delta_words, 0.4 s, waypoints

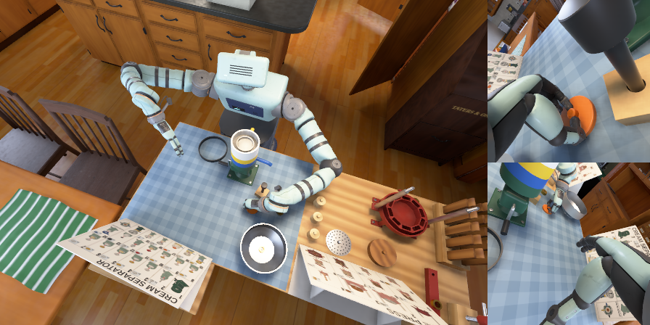R -266 770 494, 0 100 0, 57 0 -82, 81, tips 13 -30 90, 18 108 91, 3 109 93. L 64 962 279, 0 100 0, 99 0 -15, 8, tips 14 -20 91, 16 -44 92, 5 -36 63. Base. Camera 970, 3 88 47, 100 -3 0

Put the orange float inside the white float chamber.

R right 0 close 1t500500500i500500501m500500500 L up 3 close 8t500491498i501506497m500500496 B500500500
